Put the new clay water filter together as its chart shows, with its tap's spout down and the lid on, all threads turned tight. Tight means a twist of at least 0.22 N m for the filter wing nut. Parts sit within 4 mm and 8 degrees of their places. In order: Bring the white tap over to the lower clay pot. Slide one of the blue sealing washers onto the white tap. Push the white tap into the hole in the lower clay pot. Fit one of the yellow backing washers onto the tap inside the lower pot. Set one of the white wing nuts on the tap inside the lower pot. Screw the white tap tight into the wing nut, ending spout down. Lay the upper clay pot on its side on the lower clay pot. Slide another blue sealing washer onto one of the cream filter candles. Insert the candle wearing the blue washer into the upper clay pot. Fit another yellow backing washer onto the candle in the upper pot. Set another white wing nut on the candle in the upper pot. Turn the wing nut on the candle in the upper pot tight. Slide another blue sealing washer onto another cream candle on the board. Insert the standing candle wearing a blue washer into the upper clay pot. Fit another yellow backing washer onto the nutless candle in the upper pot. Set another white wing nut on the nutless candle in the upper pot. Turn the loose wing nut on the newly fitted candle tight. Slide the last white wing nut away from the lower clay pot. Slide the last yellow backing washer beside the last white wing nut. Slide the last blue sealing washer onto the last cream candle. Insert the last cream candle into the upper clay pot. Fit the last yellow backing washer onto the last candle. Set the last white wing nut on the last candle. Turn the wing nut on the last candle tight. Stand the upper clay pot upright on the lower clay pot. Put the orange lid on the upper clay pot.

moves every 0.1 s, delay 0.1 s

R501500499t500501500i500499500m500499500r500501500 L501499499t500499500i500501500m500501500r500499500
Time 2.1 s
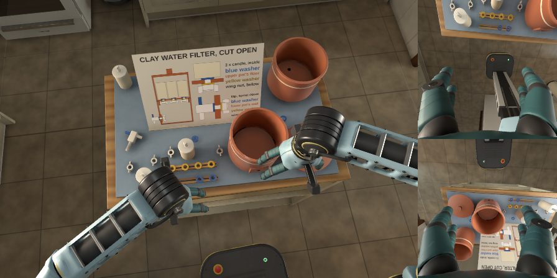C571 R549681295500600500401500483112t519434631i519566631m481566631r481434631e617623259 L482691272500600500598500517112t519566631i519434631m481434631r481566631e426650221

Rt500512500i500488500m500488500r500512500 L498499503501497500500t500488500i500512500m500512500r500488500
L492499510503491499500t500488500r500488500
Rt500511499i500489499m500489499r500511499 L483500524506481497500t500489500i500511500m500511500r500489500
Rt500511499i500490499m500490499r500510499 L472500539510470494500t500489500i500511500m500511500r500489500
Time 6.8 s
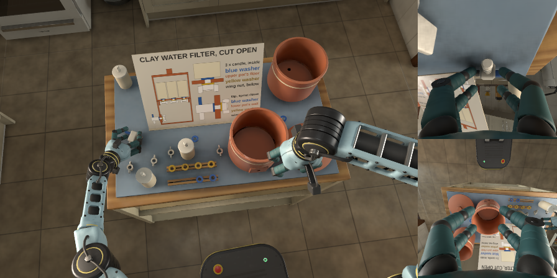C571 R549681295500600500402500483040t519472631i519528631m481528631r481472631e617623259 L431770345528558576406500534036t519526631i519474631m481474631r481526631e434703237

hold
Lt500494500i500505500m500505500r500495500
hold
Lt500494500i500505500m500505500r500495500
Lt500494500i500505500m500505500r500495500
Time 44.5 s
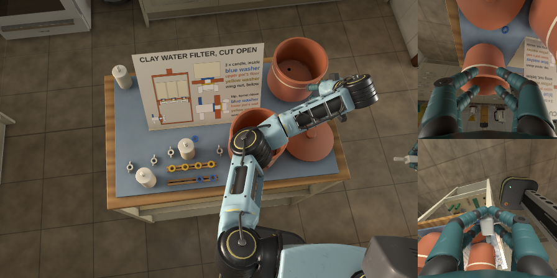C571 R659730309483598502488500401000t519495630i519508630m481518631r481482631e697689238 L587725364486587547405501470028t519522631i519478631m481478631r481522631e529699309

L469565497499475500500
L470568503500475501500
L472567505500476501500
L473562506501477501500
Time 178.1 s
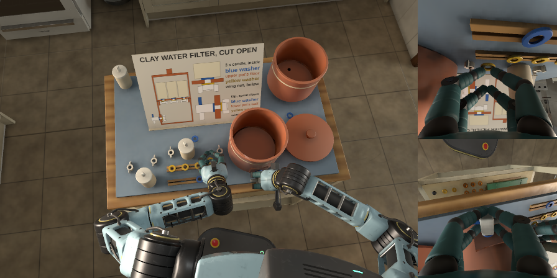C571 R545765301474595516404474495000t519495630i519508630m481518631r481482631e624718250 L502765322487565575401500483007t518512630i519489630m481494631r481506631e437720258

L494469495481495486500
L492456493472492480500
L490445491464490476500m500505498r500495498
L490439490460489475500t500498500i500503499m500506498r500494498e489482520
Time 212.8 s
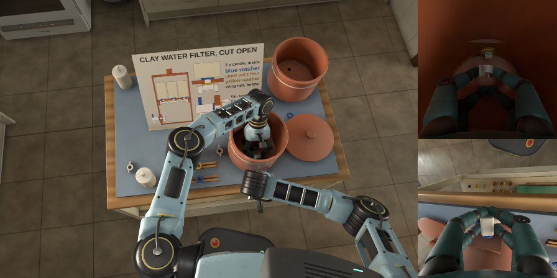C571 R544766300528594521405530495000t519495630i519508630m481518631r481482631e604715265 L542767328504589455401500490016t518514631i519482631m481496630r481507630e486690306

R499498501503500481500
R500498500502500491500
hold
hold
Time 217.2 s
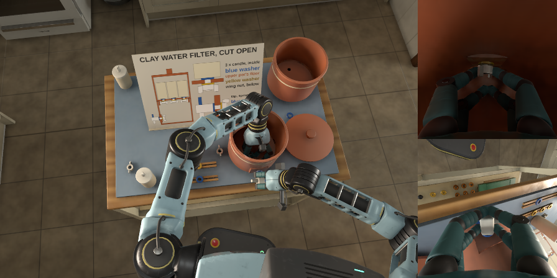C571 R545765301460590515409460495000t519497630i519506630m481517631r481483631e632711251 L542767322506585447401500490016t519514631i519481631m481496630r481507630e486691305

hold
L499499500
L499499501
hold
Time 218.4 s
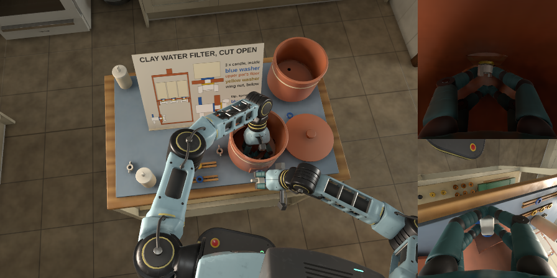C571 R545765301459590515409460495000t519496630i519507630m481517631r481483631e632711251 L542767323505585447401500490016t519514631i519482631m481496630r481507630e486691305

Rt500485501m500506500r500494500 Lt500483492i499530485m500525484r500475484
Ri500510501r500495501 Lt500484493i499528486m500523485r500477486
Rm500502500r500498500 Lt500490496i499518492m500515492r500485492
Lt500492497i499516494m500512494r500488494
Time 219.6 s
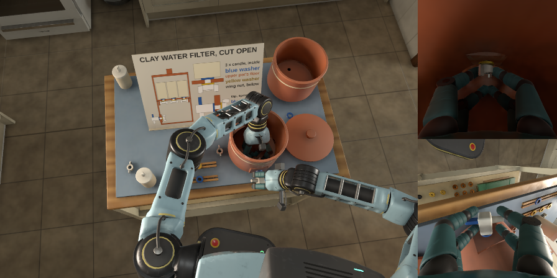C571 R545765301459590515409459495030t519477631i519523631m481523631r481477631e635696262 L542767323506585447401500490016t519514631i519482631m481496630r481507630e486691305

R504492498
R507485496499500502500
R510480493499500505500
R511479489498500515500
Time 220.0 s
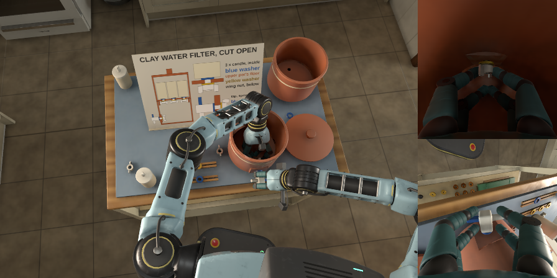C571 R546763301459590515409459496030t519477631i519523631m481523631r481477631e636686267 L542767323506585447401500490016t519514631i519482631m481496630r481507630e486691305

R511482486498501525500
R509488482497503535500
R507492481497506542500 L500499498
R506495481498511544500 L500499497502501500500
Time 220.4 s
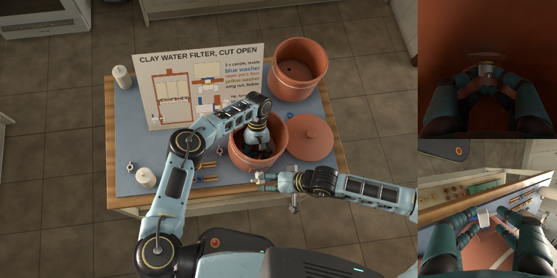C571 R549757296440579513420440498030t519477631i519523631m481523631r481477631e645685256 L542767323506585447401500490016t519514631i519482631m481496630r481507630e486691305

R506497483499516544500 L499499496504501500500
R506500484499522542500e502552420 L499499496505501500500
R506503485499527541500e489554417 L499498495506500501500
R503506489498533538500e475554417 L499498496505500501500
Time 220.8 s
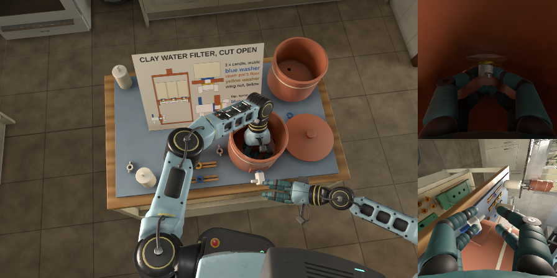C571 R549754290412543521457410508030t519477631i519523631m481523631r481477631e651697235 L543767322505586450400500490016t519514631i519482631m481496630r481507630e484690306

R500511494497538534500 L499498496504500500500
R497516499496542529500 L499499497503500500500
R495519501494545524500 Lt500489496i500519492m500516491r500484492
R494521501493548519500 Lt500487495i500522490m500519489r500481490
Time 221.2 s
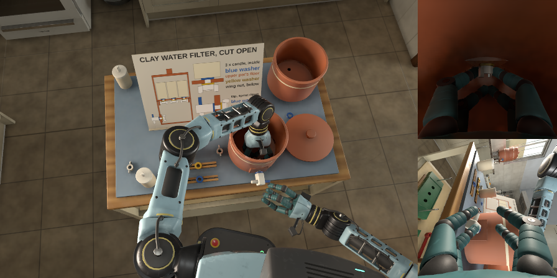C571 R549755289415509552500402519030t519477631i519523631m481523631r481477631e641714211 L542767322504589454400500490016t519514631i519482631m481496630r481507630e482689306

R493521502491550514500 Lt500485494i500525488m500521487r500478488
R492521501489550508500 Lt500483492i500528486m500524484r500476485
R492520502487548504500 Lt500481491i500530484m500526482r500473483
R494517501487541501500 Lt500480491i500531483m500527481r500472482
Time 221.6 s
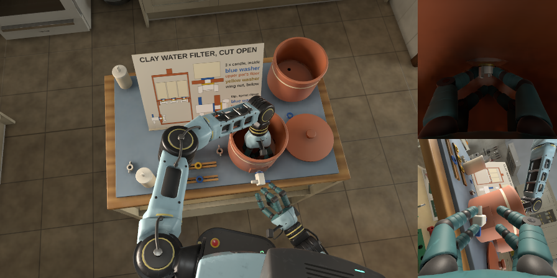C571 R547761291450502586529406518030t519477631i519523631m481523631r481477631e609724185 L542767322504589455400500490015t518514631i519482630m481496630r481506630e481689306

R495514500489532499500
R498509499492521498500
hold
hold
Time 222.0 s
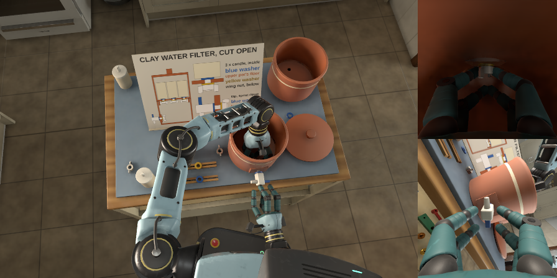C571 R546765292486512598536408517030t519477631i519523631m481523631r481477631e575719176 L542767322505589455400500490015t518513630i519482630m481496630r481506630e482689306

hold
hold
R499500499
Re503503501
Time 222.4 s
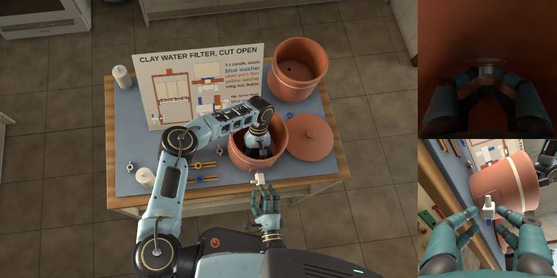C571 R546766292490514598536408517030t519477631i519523631m481523631r481477631e571717176 L542767322504589455400500490015t518514631i519483630m481496630r481506630e481689306

Re511506501
Re519509502
Re524510503
Re527511505
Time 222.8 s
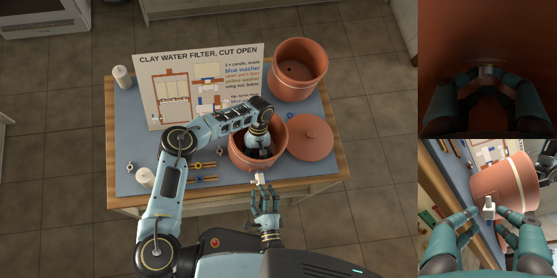C571 R546766292490514598536408517030t519477631i519523631m481523631r481477631e573718176 L542767322504589455400500490015t518514631i519483630m481496630r481506630e481689306

Re528511507
R500500500501500499500t500504500i500494500m500495500r500505500e523510508
R499500502501500497500e513508507
R499500505501500496500t500504500
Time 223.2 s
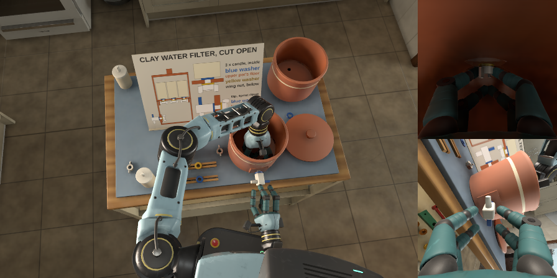C571 R546766292490514599536408517028t519478631i519522631m481522631r481478631e582722178 L542767322504589455400500490015t518514631i519483630m481496630r481506630e481689306

R499500507t500505499i500492498m500492498r500508498
R499500509t500500501i500498500m500499500r500501500
R498500512t500500501i500501500
R498499514
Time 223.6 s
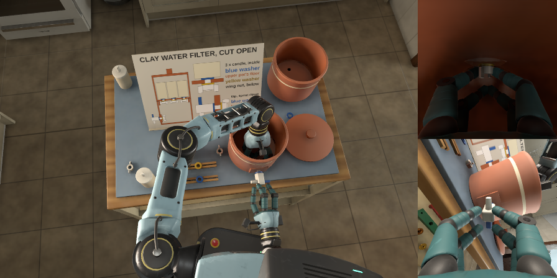C571 R545766295491514599533407516016t519483630i519515631m481515630r481485630e582723180 L542767322504589455400500490015t518514631i519483630m481496630r481506630e481689306

R498499514
R499499510499501512500
R500499506497504533500
R500499502495507553500
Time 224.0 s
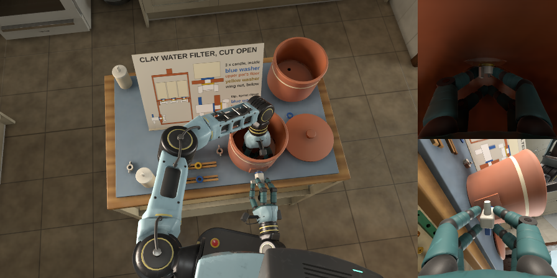C571 R545766299490514599535408516019t519482631i519517631m481517631r481483631e581725183 L542767322504589455400500490015t518514631i519483630m481496630r481506630e481689306

R500500500493509565500
R500500499493510570500
R500500499493510571500
R500500499493510572500t500501499
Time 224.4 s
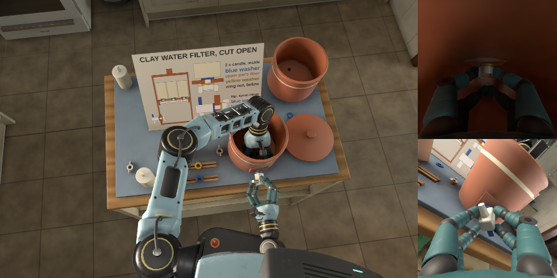C571 R545766300490514599584448515020t519482632i519518631m481518631r481483631e586727186 L542767322504589455400500490015t518514631i519483630m481496630r481506630e481689306

R501500499493509572500
R501500499493509572500
R500500499493509572500m500498499
R500500499492510572500
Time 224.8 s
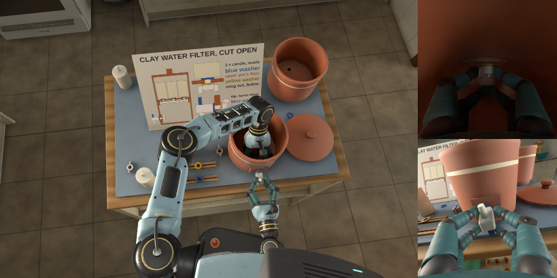C571 R545766300490513599597525506019t519482631i519518631m481519631r481483631e593729189 L542767322504589455400500490015t518514631i519483630m481496630r481506630e481689306

R500500499492510572500m500497499
R500499499492510572500
R500499499493510572500
R501499492495507554500
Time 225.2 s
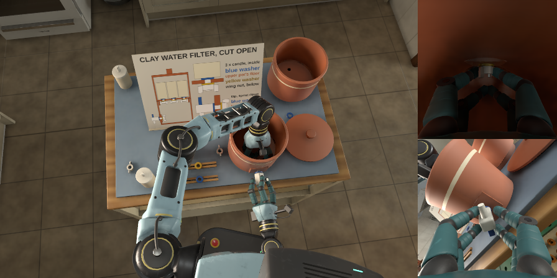C571 R545766300490514599550587493020t519482631i519518631m481518631r481483631e598731193 L542767322504589455400500490015t518514631i519483630m481496630r481506630e481689306

R501500481498503524500
R502500477501498487500m500497499
R501499481504494457500 Lt500486495i500524489m500520488r500480489
R501499490507492438500m500500501 Lt500485494i500526488m500522486r500478487
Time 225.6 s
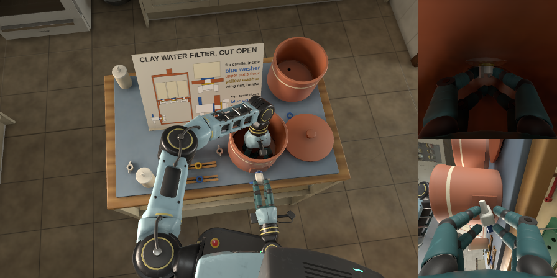C571 R545766296490514599512598488019t519482631i519518631m481517631r481483631e601730192 L542767322504589455400500490015t518514631i519483630m481496630r481506630e481689306

R500499496508490428500 Lt500482492i500529485m500525483r500475484
R500500499508490425500 Lt501480490i500531483m500527481r500472482
R500500499508490424500m500501500
R500500499508490424500
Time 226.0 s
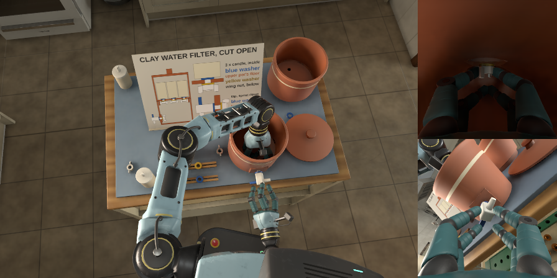C571 R545766294490514599575566498019t519483631i519518631m481517631r481483631e598728188 L542767322504589455400500490015t518514631i519483630m481496630r481506630e481689306

R500500499508489424500e483495490 Lt500481491
R500500498508489424500
R500499498508489424500
R500499499508490424500
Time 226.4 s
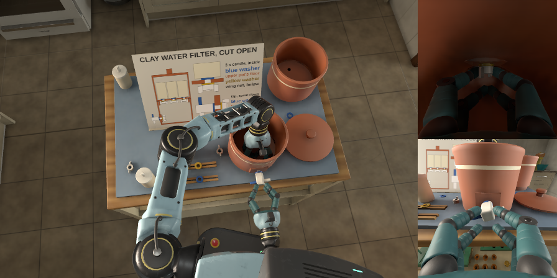C571 R545766294490514599598487512019t519483631i519518631m481518631r481483631e592726184 L542767322504589455400500490015t519514631i519483630m481496630r481506630e481689306

R500500499508490424500
R500500499508490424500
R500500498508490424500
R500500498507490424500
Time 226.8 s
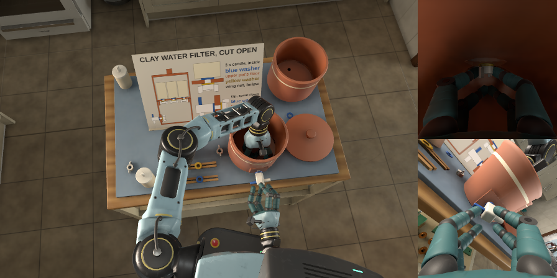C571 R545766294490513599553417516019t519483631i519518631m481518631r481483631e584724181 L542767322504589455400500490015t519514631i519483630m481496630r481506630e481689306

R501500498507490424500
R500500505506492440500
R499500516503495468500
R498499521500500504500
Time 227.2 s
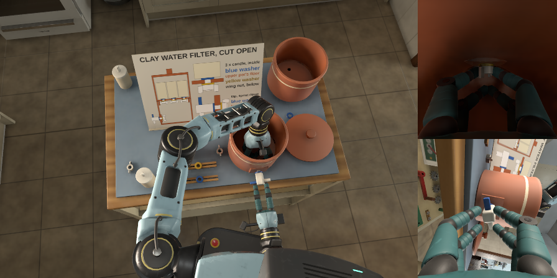C571 R545766294490514599474404511019t519483631i519518631m481518631r481483631e577721179 L542767322504589455400500490015t519514631i519483630m481496630r481506630e481689306

R498499516496505538500
R499499507495507548500
R500500501496505536500
hold
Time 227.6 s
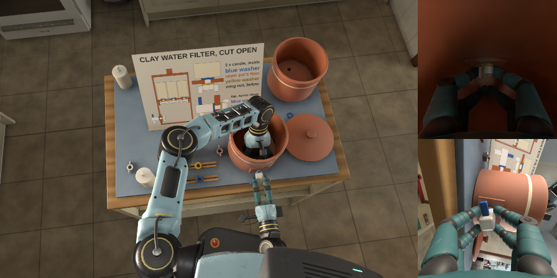C571 R545766300490514599493401513019t519483631i519518631m481518631r481483631e576724183 L542767322504589455400500490015t519514631i519483630m481496630r481506630e481689306

hold
R500500499500500502500t500500501
hold
Rm500499499
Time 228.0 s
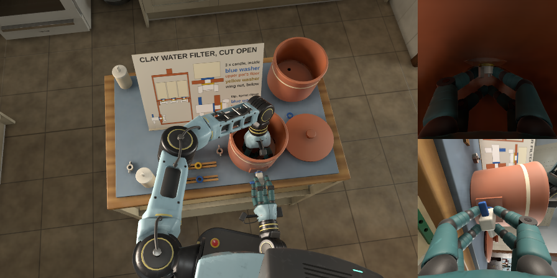C571 R545766300490514599509401515019t519482631i519518631m481518631r481483631e577724183 L542767322504589455400500490015t519514631i519483630m481496630r481506630e481689306

R500499499500501504500
R500499499498503524500m500498499
R500499499495507547500t500501499m500498500
R501499499493509566500
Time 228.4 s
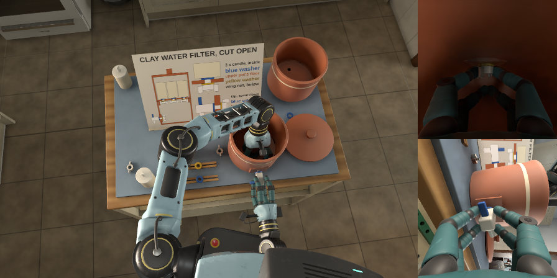C571 R545766300490513599516402515020t519482632i519518631m481518631r481483631e578724183 L542767322504589455400500490015t519514631i519483630m481496630r481506630e481689306

R500499499492510574500
R500500499492510577500m500497499e528510512
R500500499492511578500
R500500499492511578500
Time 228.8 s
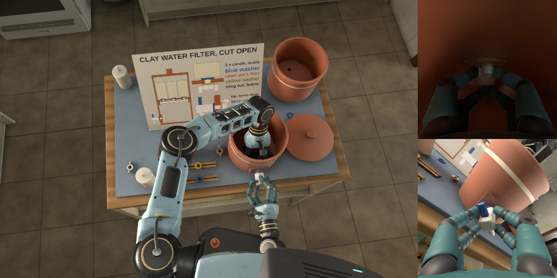C571 R545766300490514599580442516020t519482631i519518631m481519631r481483631e584727185 L542767322504589455400500490015t519514631i519483630m481496630r481506630e481689306

R500500498492511578500t500501500m500497499
R500500498492511577500
R500500498492511577500
R500500499492511578500m500496499
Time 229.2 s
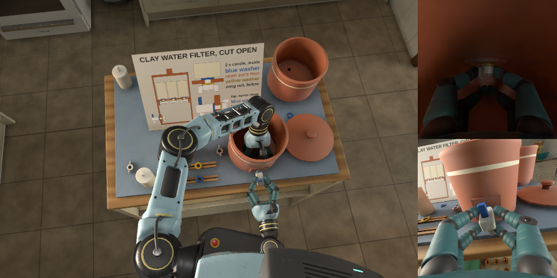C571 R545766300490514599597525506019t519482631i519518631m481518631r481483631e593729189 L542767322504589455400500490015t519514631i519483630m481496630r481506630e481689306

R500500499492511578500
R500499499493511578500t500502499
R500499497493510572500
R501499487496506544500
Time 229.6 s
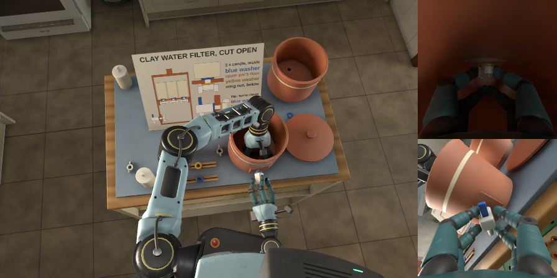C571 R545766300490514599544589492019t519482631i519518631m481517631r481483631e598731193 L542767322504589455400500490015t519514631i519483630m481496630r481506630e481689306

R502499478499501509500
R502500478503496471500t500501500
R502500486506492446500m500501500
R501500494507490432500t500499501
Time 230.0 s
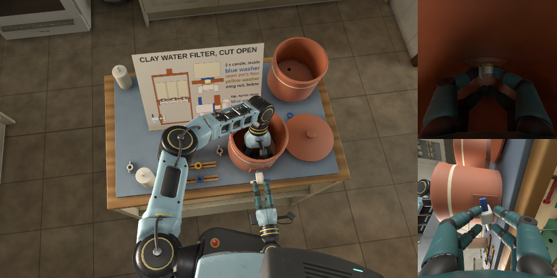C571 R545766296490514599518598488018t519484630i519518631m481515630r481483631e601729192 L542767322504589455400500490015t519514631i519483630m481496630r481506630e481689306

R500500498508490426500
R500499499508490425500t500499500
R500500499508490424500
R500500499508490424500m500501500
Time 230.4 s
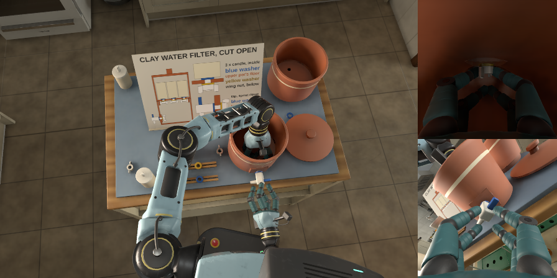C571 R545766295490514599582557500019t519483631i519518631m481517631r481483631e597728187 L542767322504589455400500490015t519514631i519483630m481496630r481506630e481689306

R500500499508489424500
R500500498508489424500e481494490
R500500498508489424500
R500499498508490424500
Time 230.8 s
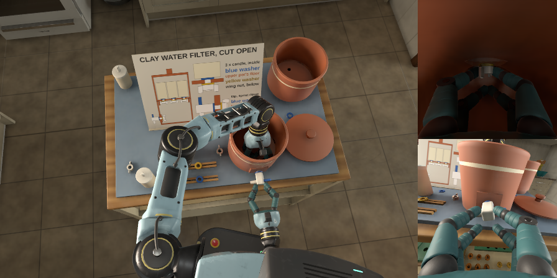C571 R545766295490514599596476513019t519482631i519518631m481517631r481483631e590726183 L542767322504589455400500490015t519514631i519483630m481496630r481506630e481689306

R500499499508490424500
R500500499508490424500
R500500499508490424500
R501500499508490424500
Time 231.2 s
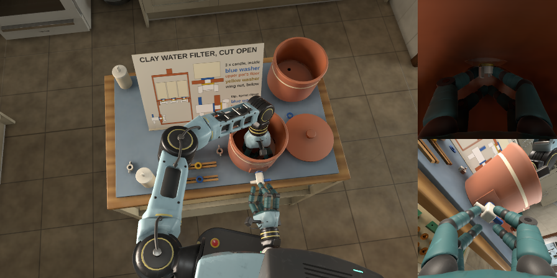C571 R545766294490513599544412516019t519482631i519518631m481517631r481483631e583724180 L542767322504589455400500490015t519514631i519483630m481496630r481506630e481689306

R500500500507490429500
R499500510
R498499519501498484500
R498499519497503522500
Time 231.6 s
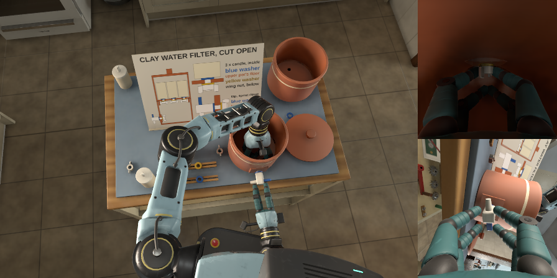C571 R545766295490513599468406509019t519482631i519518631m481517631r481483631e576721179 L542767322504589455400500490015t519514631i519483630m481496630r481506630e481689306

R499499512495507551500
R499499504493509568500
R500500500492510575500
R500500499492510577500
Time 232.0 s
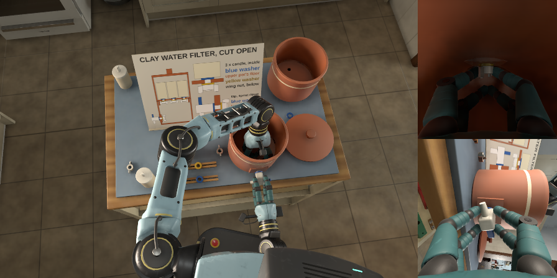C571 R545766300490513599506401514020t519482631i519518631m481518631r481483631e577724183 L542767322504589455400500490015t519514631i519483630m481496630r481506630e481689306

R501500500492511578500m500499500e527510510
R501500499492511578500
R501500499492511578500t500501500m500498500
R500500499492511578500
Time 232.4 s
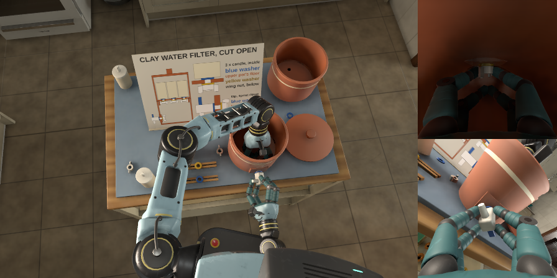C571 R545766301490514599580442516020t519482631i519518631m481519631r481483631e585727186 L542767322504589455400500490015t519514631i519483630m481496630r481506630e481689306

R500500499493510574500m500497500
R500500499495507553500
R500500498497504530500m500496499
Rt500501500 Li501531483
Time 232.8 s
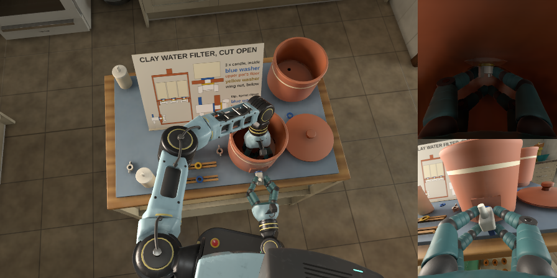C571 R545766301490513599598519507019t519482631i519518631m481519632r481483631e592729190 L542767322504589455400500490015t519514631i519483630m481496630r481506630e481689306

Li501531483
Li501531483
Li501531483
R500499499499501511500m500496499 Li501531483
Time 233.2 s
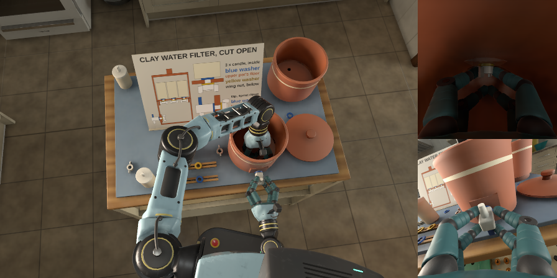C571 R545766301490514599596529505019t519482631i519518631m481518632r481483631e593729190 L542767322504589455400500490015t519514631i519483630m481496630r481506630e481689306

R500499499497504533500 Li501531483
R500499499494508556500 Li501531482
R500499499493510570500 Li501531482
R500500499492511576500m500497498 Li501531483
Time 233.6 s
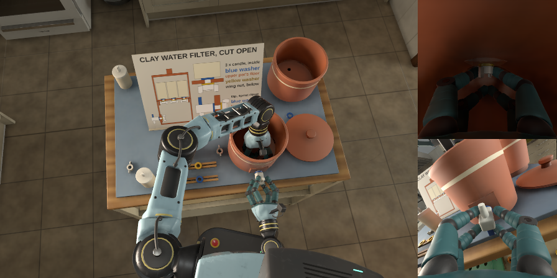C571 R545766301490514599584554501019t519482631i519518631m481518632r481483631e595730191 L542767322504589455400500490015t519514631i519483630m481496630r481506630e481689306

R500500499492511577500 Li501531483
R500500494494508562500 Li501531483
R501499483497504531500 Li501531483
R502499477501499493500 Li501531483
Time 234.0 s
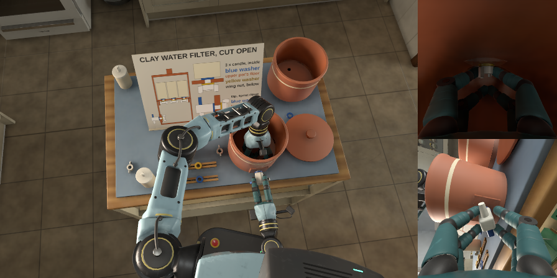C571 R545766301490514599518598488019t519482631i519518631m481517630r481483631e599731195 L542767322504589455400500490015t519514631i519483630m481496630r481506630e481689306

R502499480504494460500m500498500 Lt500483493i502529485m500525484r500475484
R501500489507492439500m500501501 Lt500482492i502530484m500526482r500474483
R500500496508490429500m500502501 Lt500481491i502531483m500527481r500473482
R500500498508490425500 Li502531483
